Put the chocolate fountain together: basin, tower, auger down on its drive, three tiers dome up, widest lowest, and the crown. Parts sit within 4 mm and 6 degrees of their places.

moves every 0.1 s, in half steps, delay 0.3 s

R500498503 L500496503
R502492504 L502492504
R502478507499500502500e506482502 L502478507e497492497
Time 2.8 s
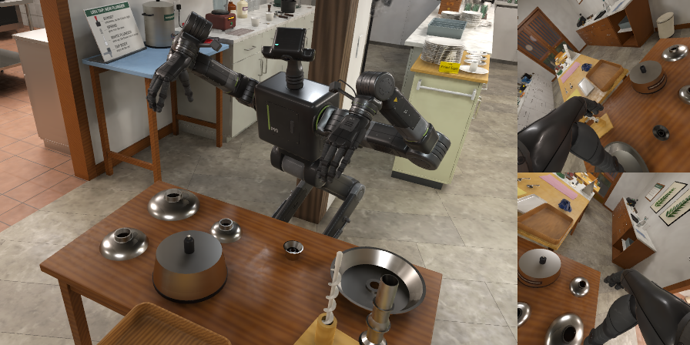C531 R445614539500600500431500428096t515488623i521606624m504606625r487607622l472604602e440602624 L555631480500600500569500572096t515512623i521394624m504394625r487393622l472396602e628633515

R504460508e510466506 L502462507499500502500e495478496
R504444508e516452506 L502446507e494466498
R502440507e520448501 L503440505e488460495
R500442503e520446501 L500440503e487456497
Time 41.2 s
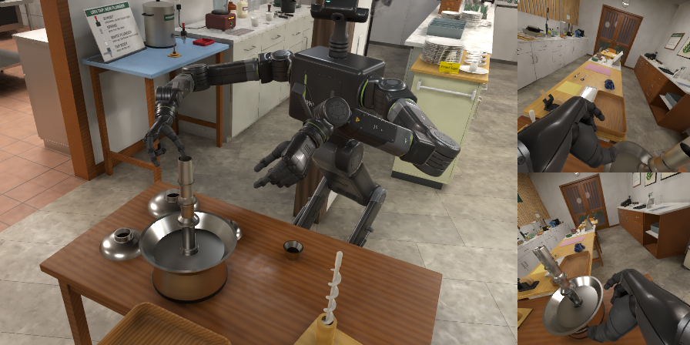C531 R444648516550565443425500434050t515503625i515591625m507544574r490540566l479539559e450626637 L511622448422562500500500600035t515487624i515419625m506457574r490459566l479461560e624621485

L594510451499494502500
L594512451499496502500e572486526
L595512449500496503500
L596512448500494503500
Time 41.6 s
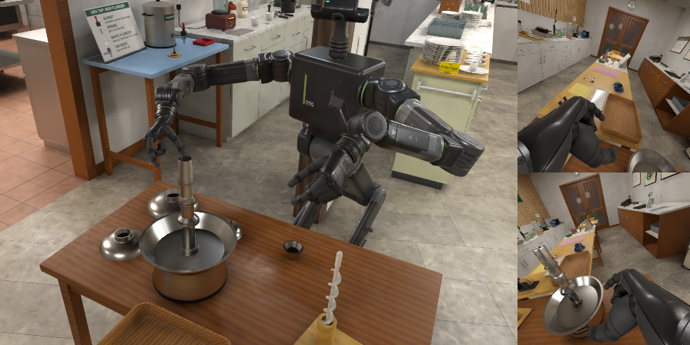C531 R444648516550565443425500434050t515503625i515591625m507544574r490540566l479539559e450626637 L530625437420560498497500600035t515487624i515419625m506457574r490459566l479461560e640621489

L595512449500494503500
L592514449500496503500
L573524454500496503500
L541544461499494502500
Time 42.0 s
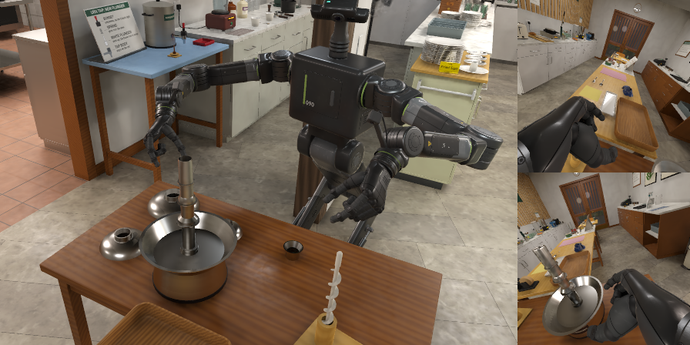C531 R444648516550565443425500434050t515503625i515591625m507544574r490540566l479539559e450627637 L549628426420559495493500600035t515487624i515419625m506457574r490459566l479461560e653618495

L506550474499494502500
L488540487
L484522497
L490508502500498500500
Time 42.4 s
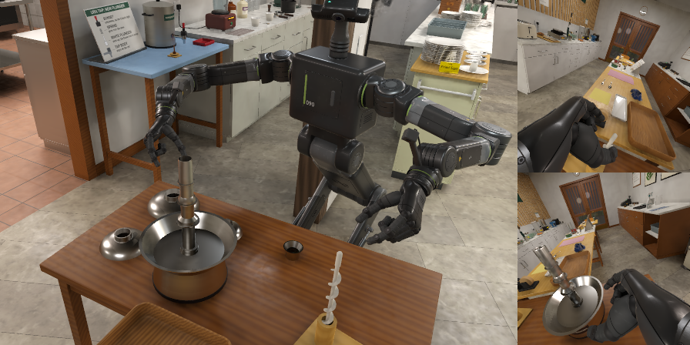C531 R444647516550565443425500434050t515503625i515591625m507544574r490540566l479539559e450627637 L561635417419558492490500600035t515487624i515419625m506457574r490459566l479461560e656619497

hold
hold
hold
L500496503
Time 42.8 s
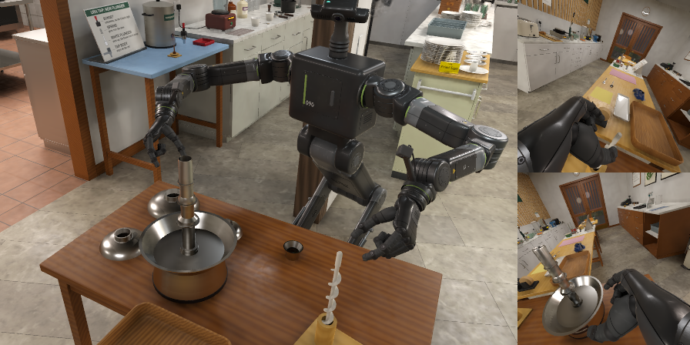C531 R444648516550565443425500434050t515503625i515591625m507544574r490540566l479539559e450627637 L559639415419557491489500599035t515487624i515419625m506457574r490459566l479461560e655620496

hold
L493502502t500494500i500506500
L477514502t500489500i500511500
L465526502t500496500i501504500r500500499l500500499
L459530499i500502500
L464526499t500497500i500503500
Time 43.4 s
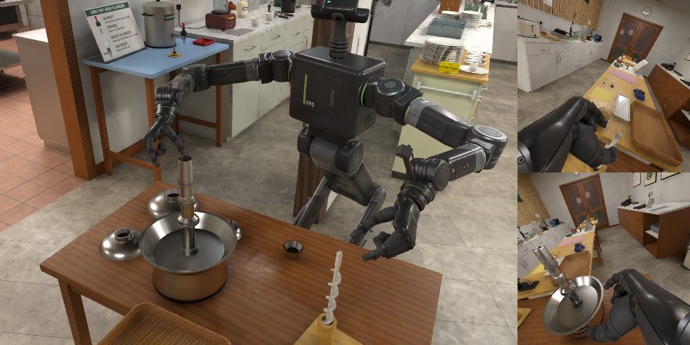C531 R444648516550565443425500434050t515503625i515591625m507544574r490540566l479539559e450626637 L558640415419557491489500599030t515484624i515422625m506457574r490459566l479461560e653621495

L472520500t500496500
L483512501t500496500r500500501l500500501
Lt500496499i500505499r500501500l500499500
L499498504500502500500t500499500i500501500
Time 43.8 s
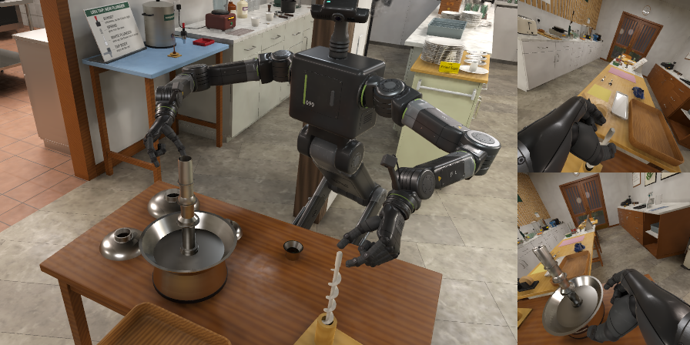C531 R444648516550565443425500434050t515503625i515591625m507544574r490540566l479539559e450627637 L551646414419557491489500599022t515480624i515428626m506457574r490459566l479461559e648624493

hold
hold
Lt500498500i500503500l500501501
Lt500495500i500505500
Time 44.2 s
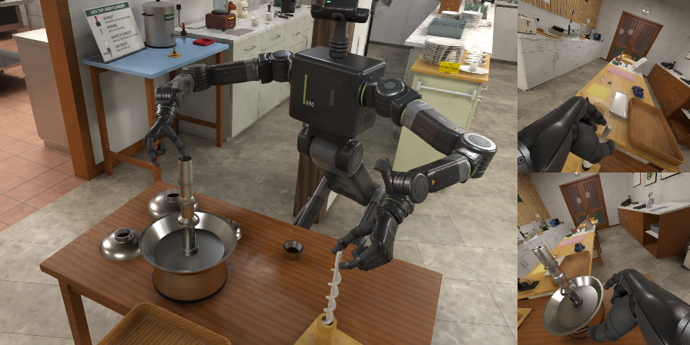C531 R444648516550565443425500434050t515503625i515591625m507544574r490540566l479539559e450626637 L549647414419557492489500599017t515476624i515431625m506457574r490460566l479460559e647625493

Li500506500
Lt500496500i500506500
Lt500496500i500506500
Lt500496500i501506500
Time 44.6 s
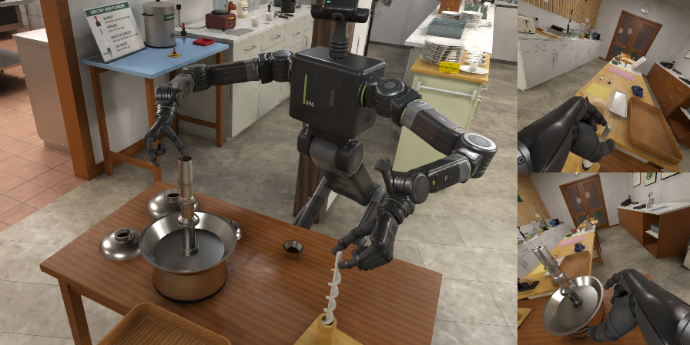C531 R444648516550565443425500434050t515503625i515591625m507544574r490540566l479539559e450626637 L549647414419557492490500599012t515473624i515434626m506457574r490460566l479461560e647625493

Lt500496500i501506500
Lt500496500i501506500
Lt499496500i500506500
Lt500498500i500503499
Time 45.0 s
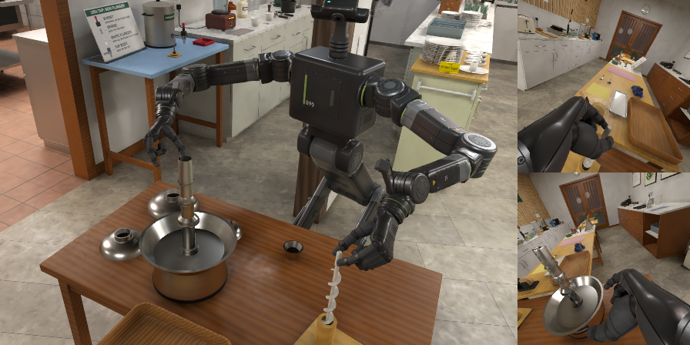C531 R444648516550565443425500434050t515503625i515591625m507544574r490540566l479539559e450626637 L549647414419557492490500599004t515468624i516442626m506457574r490460566l479461560e647625493

Lt500494498i501507497m500500499r500499499l500499498
Lt501489496i502511495m500500497r500500497l501500497
L499494502t501486495l501499497
L499474502t501483495i502511495m500500497r500500497l501499497
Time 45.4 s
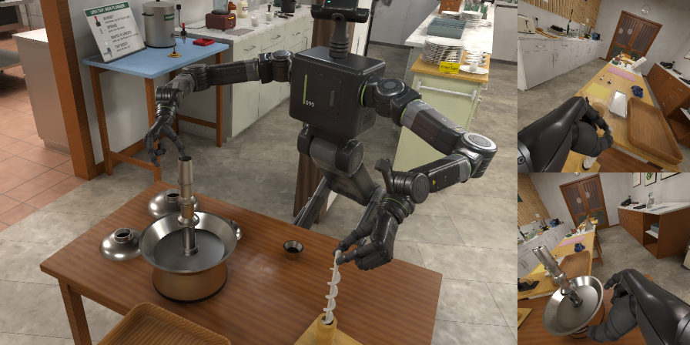C531 R444648516550565443425500434050t515503625i515591625m507544574r490540566l479539559e450626637 L549647414419557492490500599002t515469625i516446626m506457574r490460565l478461559e647625493

L500448503t501485496i502514495m500500497r500500497
L502428504t501487497m500500497r500500497l500500498
L500416503m500500497r500500497l500500498e494476495
L499412504
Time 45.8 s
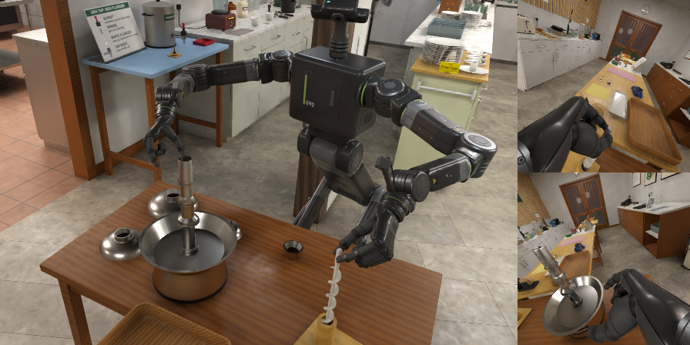C531 R444648516550565443425500434050t515503625i515591625m507544574r490540566l479539559e450627637 L549643414419557492489500599000t515465624i516444626m506456570r491460561l479460556e647624492

L499412504m500500497r500499498l500499498
L496414505
L492418506m500500497r499499498l500499498
L485422511
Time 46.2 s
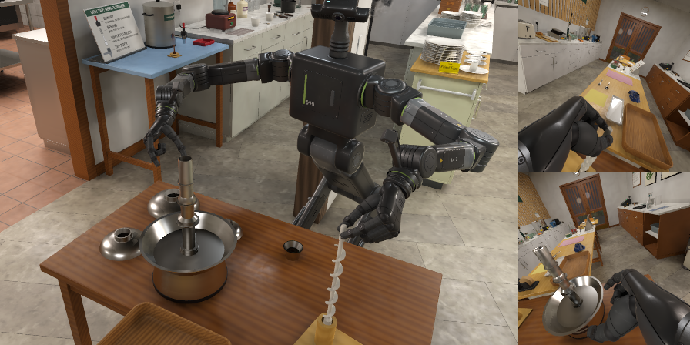C531 R444648516550565443425500434050t515503625i515591625m507544574r490540566l479539559e450626637 L549626414419557491489500599001t515466625i516445626m506456567r491460559l479460553e645619491

L481428516
L471430522499502502500t502486496m500499499r500498499
L463432526
L452434533500502500500e459472487
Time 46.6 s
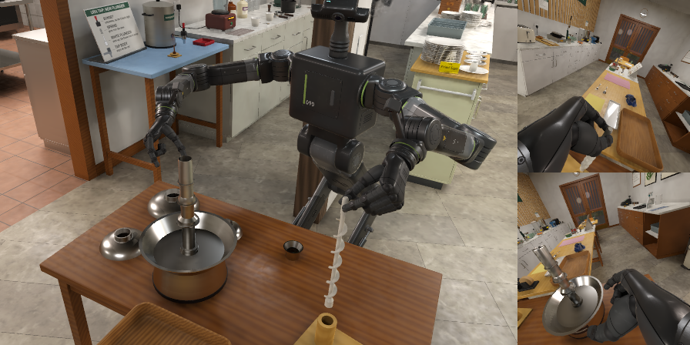C531 R444648516550565443425500434050t515503625i515591625m507544574r490540566l479539559e450626637 L546611416419557492490500599001t515466625i516445626m506456564r490459557l478459551e641616489

L444432539500504500500
L437432544
L429430547500504500500
L425432549500504500500
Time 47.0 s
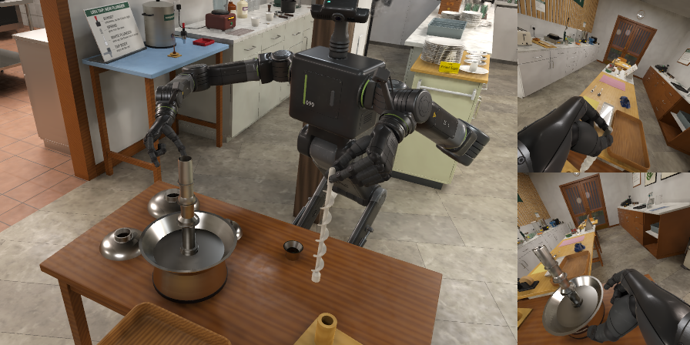C531 R444648516550565443425500434050t515503625i515591625m507544574r490540566l479539559e450627637 L537598421418557493491500600001t515466625i516445626m506455563r490457556l478459551e633611486

L422432552500504500500
L422434552497504500500
L422432552499504502500
L422432552500504500500
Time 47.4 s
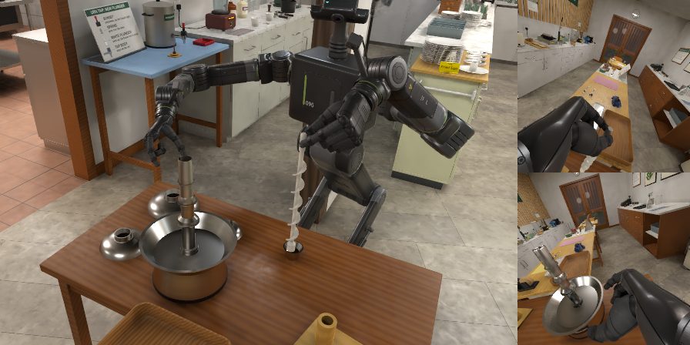C531 R444648516550565443425500434050t515503625i515591625m507544574r490540566l479539559e450627637 L522585431418557496494499600001t515466625i516445626m506455563r490457556l478459551e619605484

L424432553500504500500e422446515
L422432552500504500500e425444524
L422432552499504502500
L422434552500504500500
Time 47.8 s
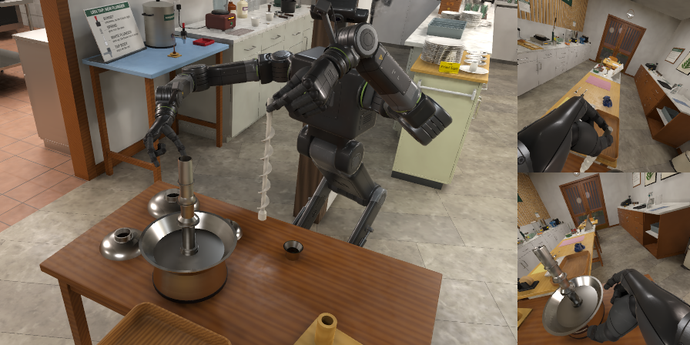C531 R444648516550565443425500434050t515503625i515591625m507544574r490540566l479539559e450627637 L506572441418557498497500600001t515466625i516445626m506455563r490457556l478459551e603596486

L423432551499504502500
L425436552499504502500
L426442550499504502500
L432462547500504500500
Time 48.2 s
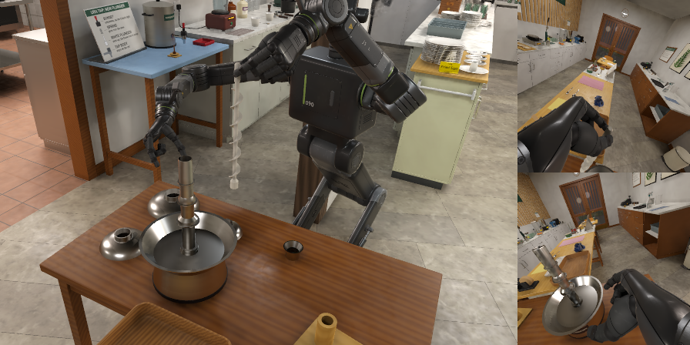C531 R444648516551565443425500434050t515503625i515591625m507544574r490540566l479539559e450626637 L490558451418557501500500600001t515466625i516445626m506455563r490457556l478459551e587584493

L436484543
L442498538499502502500
L448498534499502502500
L461498528
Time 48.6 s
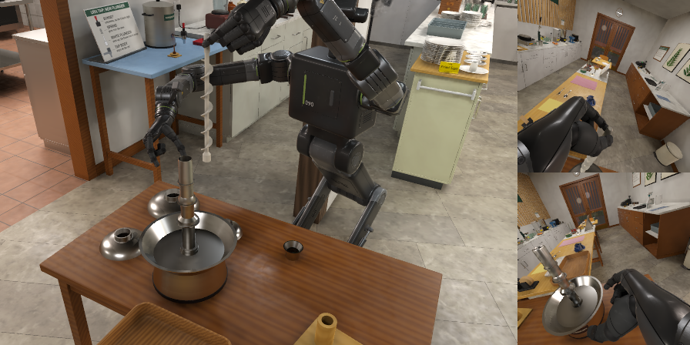C531 R444648516551564443425500434050t515503625i515591625m507544574r490540566l479539559e450626638 L475551461418557503503499600001t515466625i516445626m506455563r490457556l478459551e572576505

L471496522500502500500
L481498516
L488500511
L496508505499500502500
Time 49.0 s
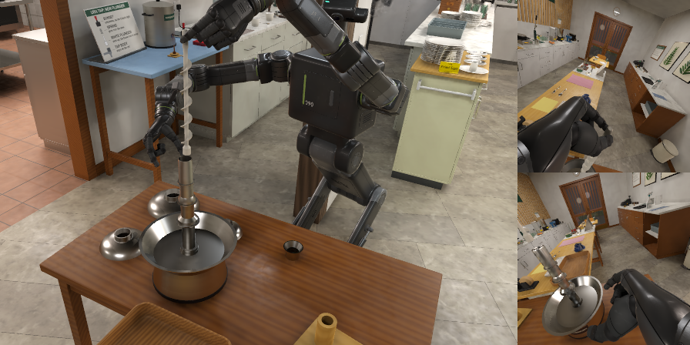C531 R444648516551564443425500434050t515503625i515591625m507544574r490540566l479539559e450626638 L465551467418557504505500600001t515466625i516445626m506455563r490457556l478459551e564574512

L500516503
L503514500
hold
hold
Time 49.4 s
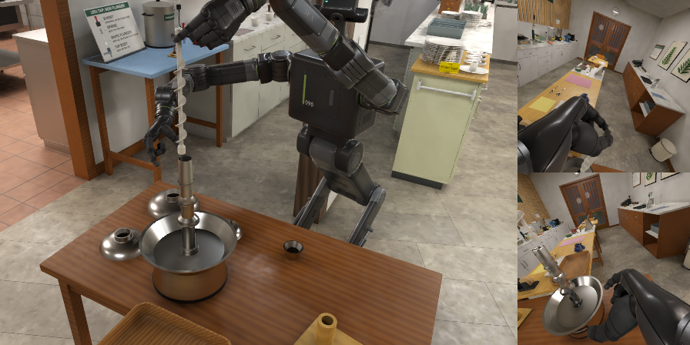C531 R444648516551564443425500434050t515503625i515591625m507544574r490540566l479539559e450626637 L463553468418557504505500600001t515466625i516445626m506455563r490457556l478459551e563575512

hold
hold
L507498504e505496497
L510498506
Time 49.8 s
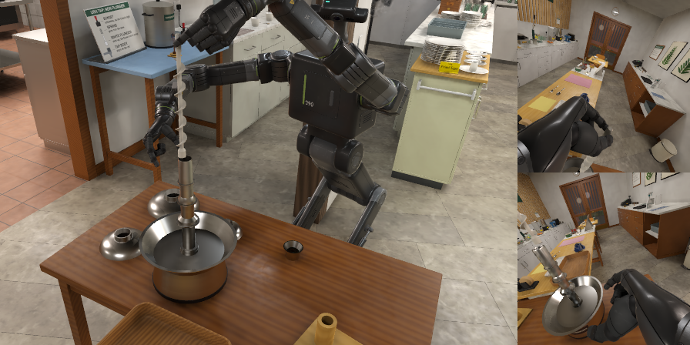C531 R444648516551564443425500434050t515503625i515591625m507544574r490540566l479539559e450626638 L463554468418557504505500600001t515466625i516445626m506455563r490457556l478459551e564576511

L512498505
L509498505
L509498505
L509498508
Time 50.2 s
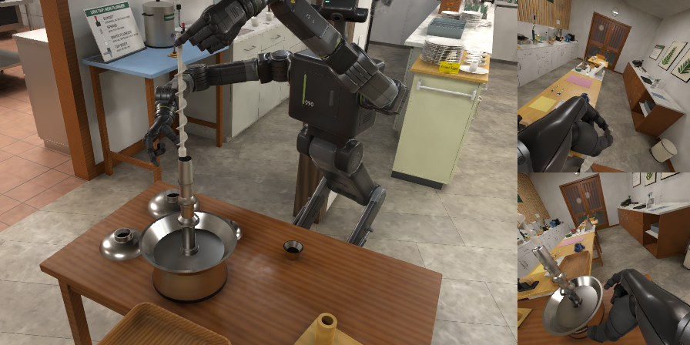C531 R444648516551564443425500434050t515503625i515591625m507544574r490540566l479539559e450626638 L464554469418557504505500600001t515466625i516445626m506455563r490457556l478459551e565576510

hold
L506498502
hold
hold
